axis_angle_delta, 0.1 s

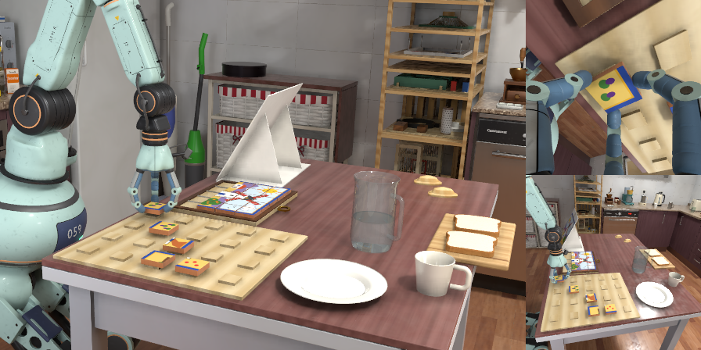R 268 -37 39, -1 0 -100, 38 -92 0, 52, tips 0 -35 146, 28 16 146, -30 18 146. Base. Camera 852 -1445 527, -22 94 -26, 97 23 4

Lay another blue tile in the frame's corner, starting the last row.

position: 0.2 0.8 1.7; rotation: 0.00 0.00 1.00 3.5; gripper: 3.7; thumb: 0.0 0.6 -0.2; index: -0.5 -0.2 -0.2; middle: 0.7 -0.7 -0.2
